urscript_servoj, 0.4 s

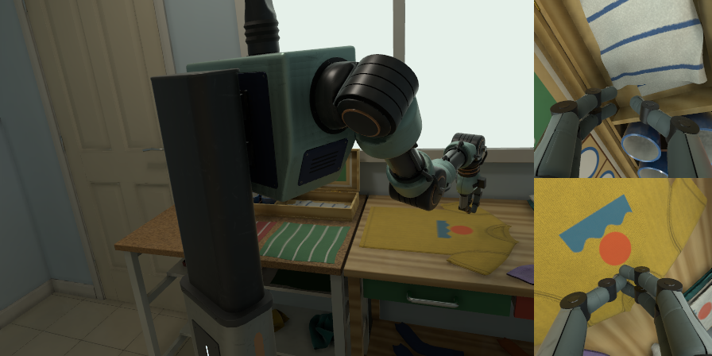R joints 40 -11 56 -5 -75 4, 699 -116 94, 36 9 -93, 93 1 37, 0, tips 0 -4 144, 12 4 146, -12 4 146. L joints 9 40 86 35 -78 -2, 530 502 76, 31 10 -94, -95 1 -31, 15, tips 0 17 145, 12 -15 147, -12 -15 146. Torso joints 774. Base. Camera -423 -594 599, 58 76 -30, 77 -63 -10
servoj([0.7049, -0.1917, 0.9821, -0.0910, -1.3120, 0.0767]) # right
rq_move(255) # right
set_thumb([0.000, -0.004, 0.144]) # right
set_index([0.012, 0.004, 0.146]) # right
set_middle([-0.012, 0.004, 0.146]) # right
servoj([0.1621, 0.7053, 1.5060, 0.6139, -1.3561, -0.0369]) # left
rq_move(224) # left
set_thumb([0.000, 0.017, 0.145]) # left
set_index([0.012, -0.015, 0.147]) # left
set_middle([-0.012, -0.015, 0.146]) # left
set_torso([0.774])
set_base([0.000, 0.000, 0.0000])

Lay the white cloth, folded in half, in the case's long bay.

set_thumb([0.000, -0.003, 0.144]) # right
set_index([0.012, 0.001, 0.145]) # right
set_middle([-0.012, 0.002, 0.145]) # right
servoj([0.2465, 0.6739, 1.4171, 0.6351, -1.4277, -0.3426]) # left
rq_move(197) # left
set_thumb([0.000, 0.023, 0.145]) # left
set_index([0.012, -0.022, 0.147]) # left
set_middle([-0.012, -0.022, 0.146]) # left
set_base([0.000, 0.000, -0.0007])
